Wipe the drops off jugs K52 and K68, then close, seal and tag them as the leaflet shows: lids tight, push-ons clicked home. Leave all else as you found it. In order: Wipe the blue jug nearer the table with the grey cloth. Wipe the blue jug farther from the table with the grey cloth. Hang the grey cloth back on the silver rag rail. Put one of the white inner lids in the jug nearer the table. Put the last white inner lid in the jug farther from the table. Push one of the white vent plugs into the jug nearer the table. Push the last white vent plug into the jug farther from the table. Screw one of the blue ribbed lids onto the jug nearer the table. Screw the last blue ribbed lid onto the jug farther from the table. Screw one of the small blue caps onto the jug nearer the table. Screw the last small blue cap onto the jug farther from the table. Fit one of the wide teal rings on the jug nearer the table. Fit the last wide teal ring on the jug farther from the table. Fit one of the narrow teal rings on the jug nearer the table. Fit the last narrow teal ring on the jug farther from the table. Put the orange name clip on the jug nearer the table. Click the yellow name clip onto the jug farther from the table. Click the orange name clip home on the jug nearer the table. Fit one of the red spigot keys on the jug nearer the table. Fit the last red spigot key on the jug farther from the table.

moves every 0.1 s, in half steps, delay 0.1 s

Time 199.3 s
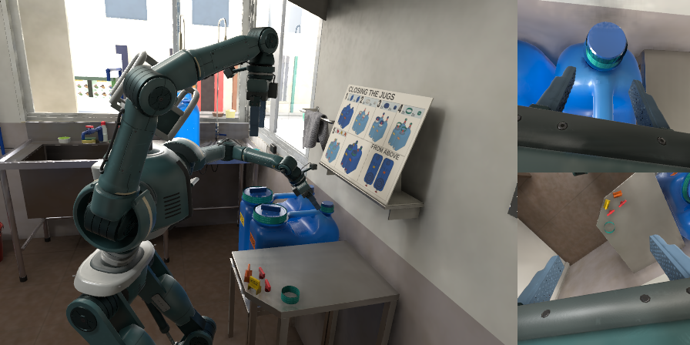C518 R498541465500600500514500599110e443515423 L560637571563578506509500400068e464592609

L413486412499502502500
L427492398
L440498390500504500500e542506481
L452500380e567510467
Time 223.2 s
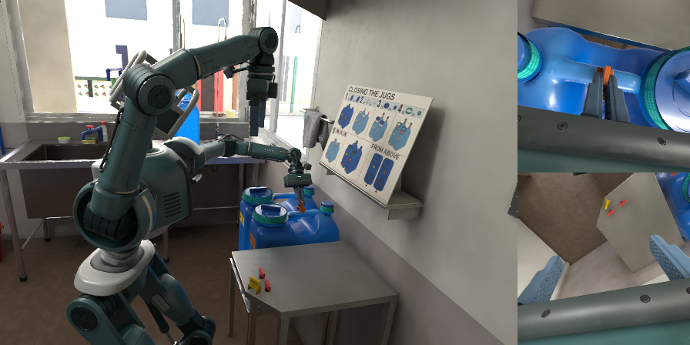C518 R497540465500600500514500599110e443514423 L550638570515584447403501474005e468588607

L503518490535500511500
L500528496525500509500
L500538500513500505500
L498546504507500504500
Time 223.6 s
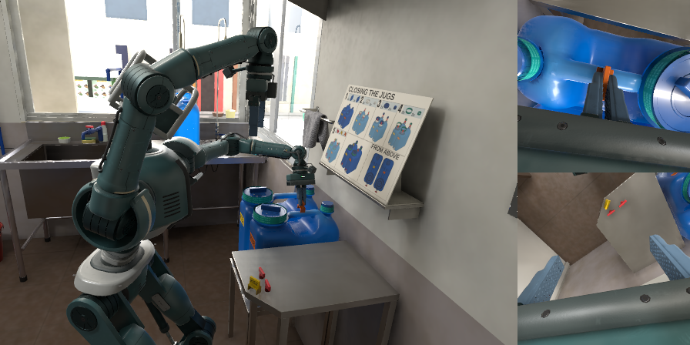C518 R497540465501600500514499599110e442514423 L550638569510593465403501474005e472587605

L495554506
L494560508
L491566509
hold
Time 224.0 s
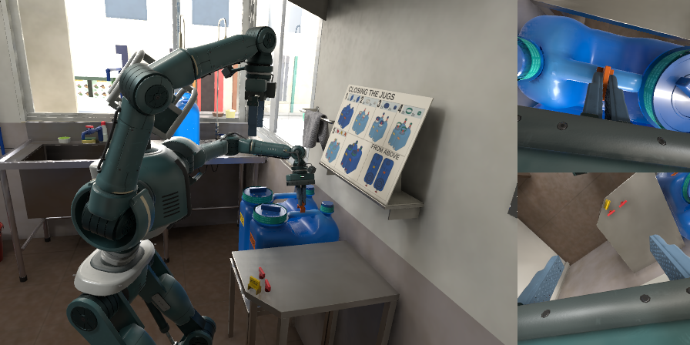C518 R496540465501600501514499599110e442514423 L550638569512592463403502474005e471587606

hold
L495556504
L496546503
L499536502
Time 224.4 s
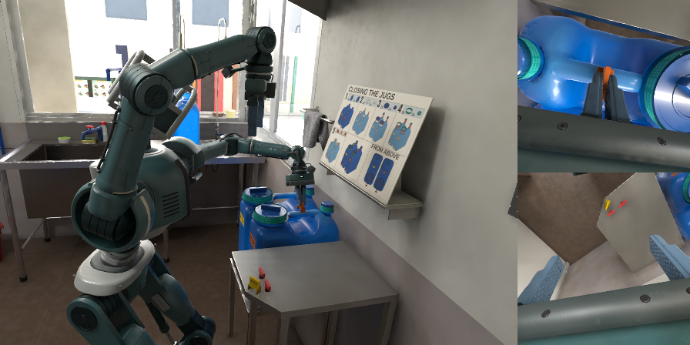C518 R497540465501600501514499599110e442514423 L550638569512592463404502474005e472587606

L500530500
L500528500
hold
hold
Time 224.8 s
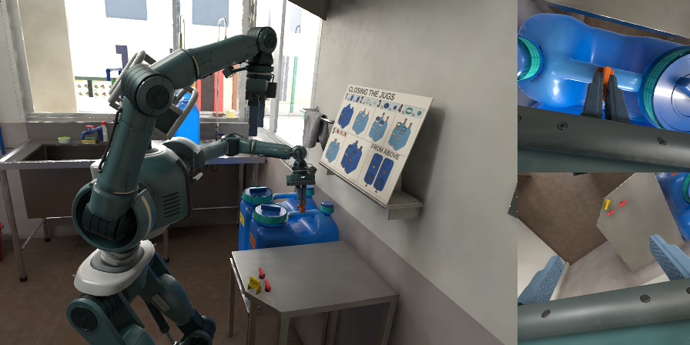C518 R497540465501600500514499599110e442514423 L550638569510593466403501474005e472587605

L499512502
L499498502
L498490504496500500500
L497484505482500495500
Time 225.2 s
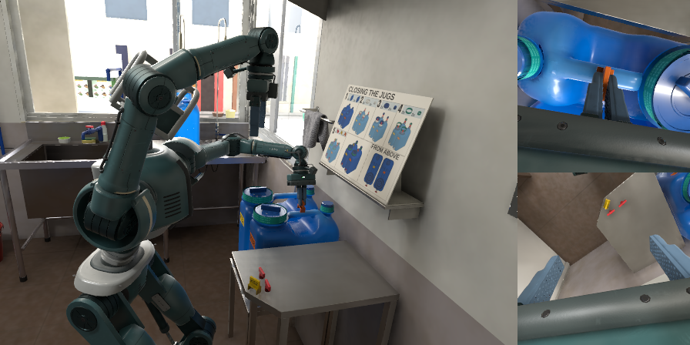C518 R498541465500600500514500599110e443514423 L550637569509593466403500474005e472587605

L497486510472500492500
L496492512468502492500
L498494512468500492500
L498496512472500492500
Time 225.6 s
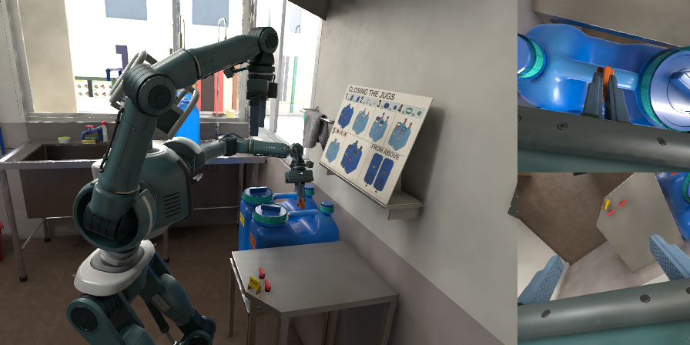C518 R498540465500600500514500599110e443514423 L550634571514583447403500474005e467588608

L499496506484500496500
L499498502494500499500
hold
L500502500
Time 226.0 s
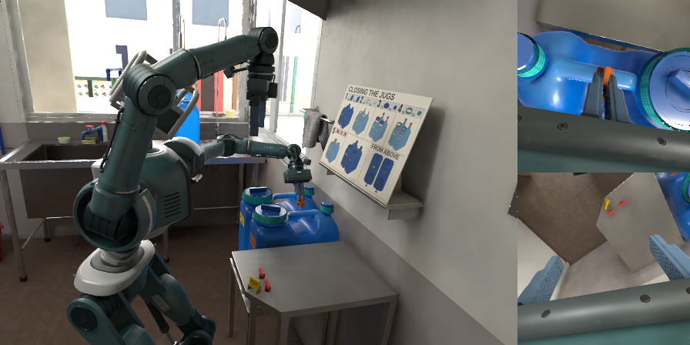C518 R498540465500600500514500599110e443514423 L550634572516579441403500474005e466589609

L499506497496500498500
L500518491471500494500
L501528489449500489500
L504522488460498490500
